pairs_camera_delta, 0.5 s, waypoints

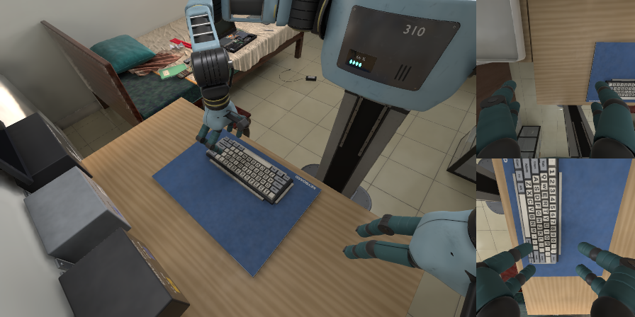R -37 -48 610, 8 61 79, -68 61 -40, 60, tips 19 -38 120, 19 38 120, -19 38 120, -19 -38 120. L 209 143 259, 9 61 79, -73 -50 47, 112, tips 19 66 131, 19 -66 131, -19 -66 131, -19 66 131. Base. Camera 606, -9 -61 -79

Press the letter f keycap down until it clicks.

R: position x=-2 y=+0 z=+1 rotation rx=-0.3 ry=+0.4 rz=-0.3 grip=+1 thumb thumb_x=+0 thumb_y=+0 thumb_z=+0 index index_x=+0 index_y=+0 index_z=-1 middle middle_x=+0 middle_y=+0 middle_z=+0 ring ring_x=+0 ring_y=+0 ring_z=+0 | L: position x=+0 y=+0 z=+0 | base forward=+0 left=+0 turn_left=+0.0
